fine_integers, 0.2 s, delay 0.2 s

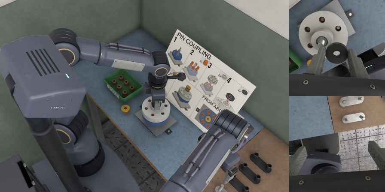R 351 -230 276, 0 0 -100, 0 -100 0, 110. L 391 111 175, 0 0 -100, -53 -85 0, 39. Base. Camera -32 -420 1133, 34 49 -80, 82 -57 0
35149,-23016,27635,-31409,1,34,11000,39084,11091,17460,30174,-8598,0,3900,0,0,0

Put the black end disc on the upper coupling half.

35142,-23001,27641,-31415,0,18,11000,41016,13749,16984,30213,-8613,28,2627,-1,-5,-3
